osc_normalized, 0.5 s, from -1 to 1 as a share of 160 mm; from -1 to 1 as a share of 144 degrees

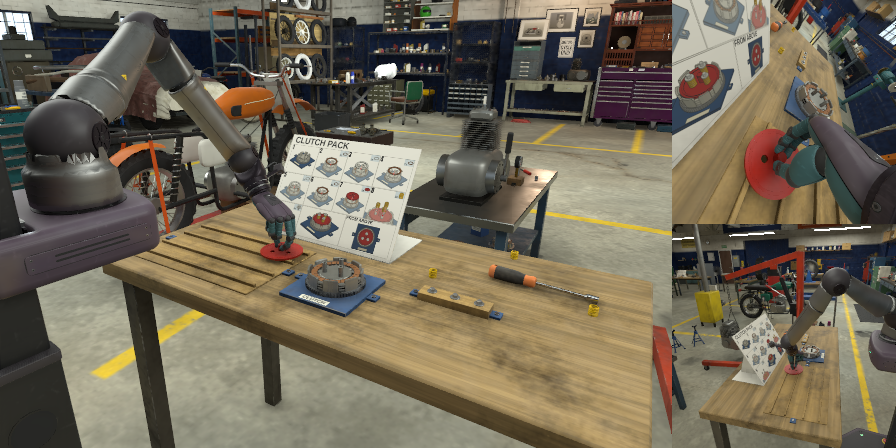R 531 23 31, -3 0 -100, 1 -100 0, 9, tips 15 35 124, 24 59 125, 6 59 125, -10 41 59, -22 40 53. Base. Camera -245 -780 489, 73 59 -34, 63 -78 0

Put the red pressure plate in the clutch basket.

[-0.005, 0.000, 0.073, 0.000, 0.000, 0.000, 1.00, 0.000, 0.000, 0.000, 0.000, 0.000, 0.000, 0.000, 0.000, 0.000, 0.001, 0.004, -0.009, -0.003, 0.006, -0.011, 0.000, 0.000, 0.000]
